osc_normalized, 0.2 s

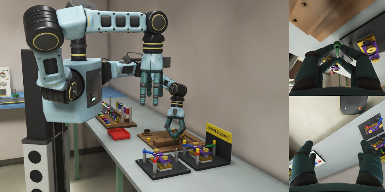R 390 -271 381, 0 0 -100, 0 100 0, 112, tips 19 -66 131, 19 66 131, -19 66 131, -19 -66 131. L 433 221 95, -4 -34 -94, 99 -12 0, 11, tips 18 14 131, 19 -13 131, -19 -6 128, -19 6 128. Base. Camera 509 -1156 566, -16 97 -20, 99 16 1

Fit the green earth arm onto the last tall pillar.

[-0.001, -0.002, 0.000, 0.000, 0.000, 0.000, -1.00, 0.000, 0.000, 0.000, 0.000, 0.000, 0.000, 0.000, 0.000, 0.000, 0.000, 0.000, 0.000, 0.009, -0.298, 0.063, -0.008, -0.001, -0.481, 1.00, 0.000, 0.000, 0.000, 0.000, 0.000, 0.000, 0.000, 0.000, 0.000, 0.000, 0.000, 0.000, 0.000, 0.000, 0.000]
